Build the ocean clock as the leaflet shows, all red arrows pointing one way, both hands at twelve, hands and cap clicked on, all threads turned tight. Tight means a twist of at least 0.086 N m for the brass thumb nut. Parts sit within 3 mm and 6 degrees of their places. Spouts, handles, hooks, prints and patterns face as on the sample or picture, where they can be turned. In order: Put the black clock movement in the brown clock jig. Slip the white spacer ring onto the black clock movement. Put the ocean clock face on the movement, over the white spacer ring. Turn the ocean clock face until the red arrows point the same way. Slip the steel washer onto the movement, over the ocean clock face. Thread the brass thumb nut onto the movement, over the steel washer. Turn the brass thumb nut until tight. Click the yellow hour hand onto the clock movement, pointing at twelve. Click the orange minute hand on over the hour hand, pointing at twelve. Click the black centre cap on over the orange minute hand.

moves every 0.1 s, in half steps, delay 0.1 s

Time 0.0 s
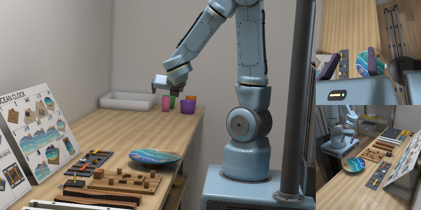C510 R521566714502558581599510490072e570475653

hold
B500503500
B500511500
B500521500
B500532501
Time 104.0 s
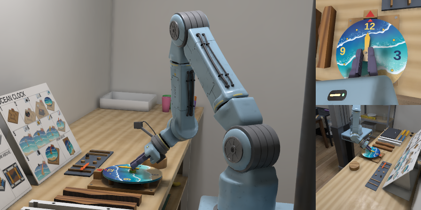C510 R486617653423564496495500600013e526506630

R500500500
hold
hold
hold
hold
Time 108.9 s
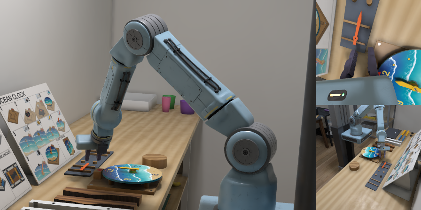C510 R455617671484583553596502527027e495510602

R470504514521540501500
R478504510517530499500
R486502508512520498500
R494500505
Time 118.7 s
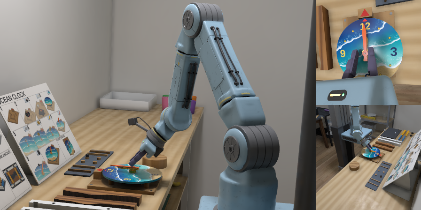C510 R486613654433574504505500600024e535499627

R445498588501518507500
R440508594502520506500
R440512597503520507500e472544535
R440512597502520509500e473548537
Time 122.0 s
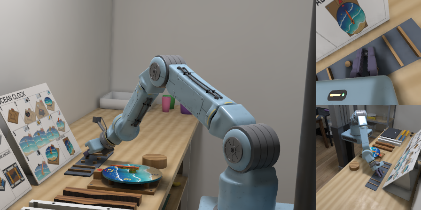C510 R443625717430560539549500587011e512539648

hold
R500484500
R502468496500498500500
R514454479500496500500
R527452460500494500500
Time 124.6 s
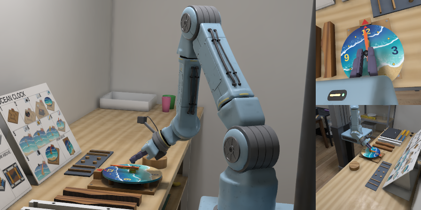C510 R487612653421560513516500599011e533501629

R498508501
R499508498e502506512
R500508497
R500508500
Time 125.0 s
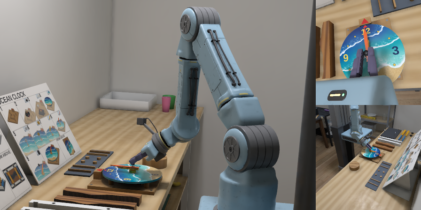C510 R486613652421560513516500599011e533502631

R498508501
R500508500
R500508500
R500500500
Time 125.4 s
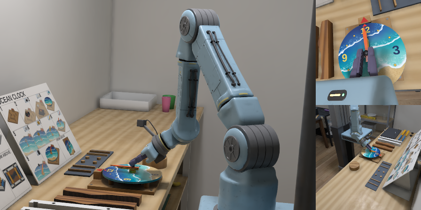C510 R486614653421560513516500599011e533503632

hold
hold
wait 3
R500506500
R500510500
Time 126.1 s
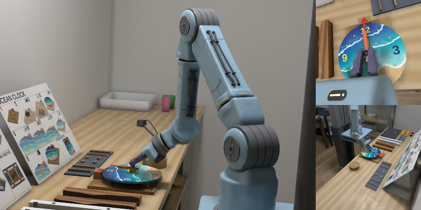C510 R486614653421560513516500599011e533503632

R500516500
R500520500
hold
R500518500499500496500
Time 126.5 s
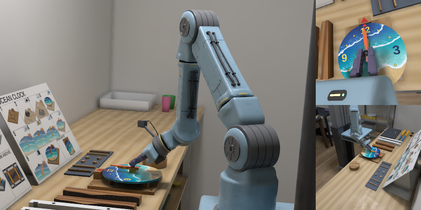C510 R486615653420558513516500599012e533504633

hold
hold
R500510500
R500506500
R500500500
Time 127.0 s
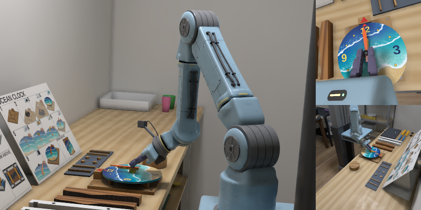C510 R486615653420559513516500599012e533504633

R500496500
R500494500
hold
hold
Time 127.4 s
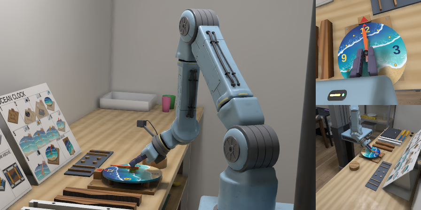C510 R486615653421560513516500599012e533503632

hold
R500502500
R500504500500500500510
hold
R501500502
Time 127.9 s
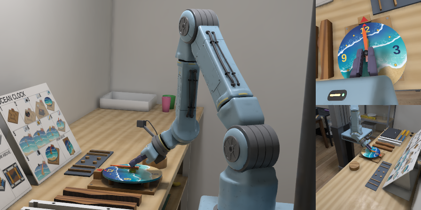C510 R486615653421560513516500599012e532504632

hold
hold
hold
R500488500
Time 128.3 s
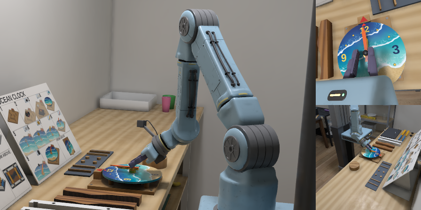C510 R486615653421560513516500599022e532504632

R503474500
R514456499
R529442497
R539438494
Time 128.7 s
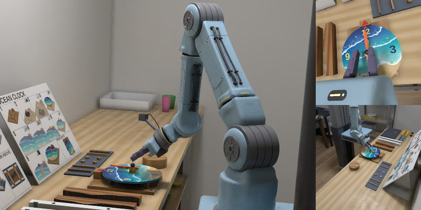C510 R488608653421560513516500599022e535499628

R544446491
R535460492
R523476494
R509490498
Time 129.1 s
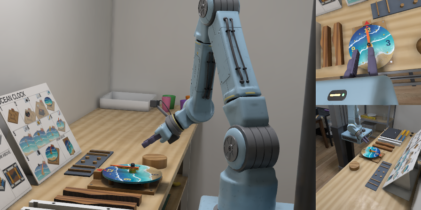C510 R497597651421560513516500599022e544490618

R503496500
hold
R500500500
hold
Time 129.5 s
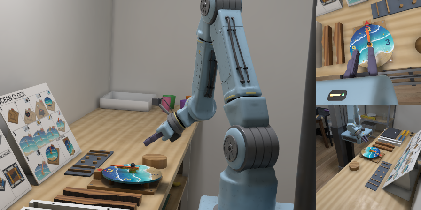C510 R498596651421560513516500599022e546489617

hold
hold
hold
hold
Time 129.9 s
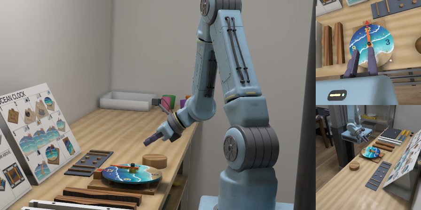C510 R498596651421560513516500599022e546489617

hold
hold
hold
hold
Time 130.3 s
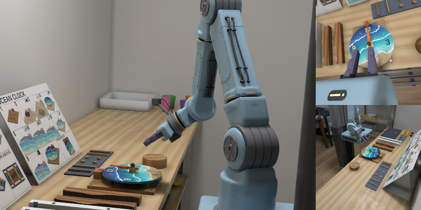C510 R498596651421560513516500599022e546489617

done
